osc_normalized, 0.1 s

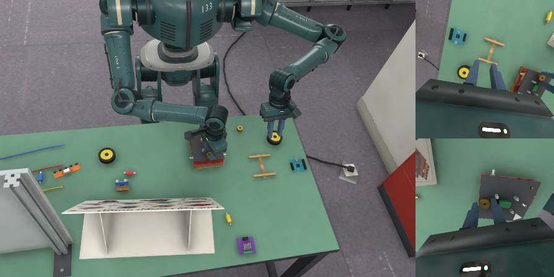R 452 47 82, 0 -1 -100, -95 -32 0, 28. L 443 271 156, 31 4 -95, 9 -100 -1, 25. Base. Camera 1108 -184 1194, -53 17 -83, 17 98 9

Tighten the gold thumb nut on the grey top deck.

[0.004, -0.003, 0.001, 0.007, 0.010, 0.349, 0.49, 0.000, 0.000, 0.000, 0.000, 0.000, 0.000, 0.55, 0.000, 0.000, 0.000]
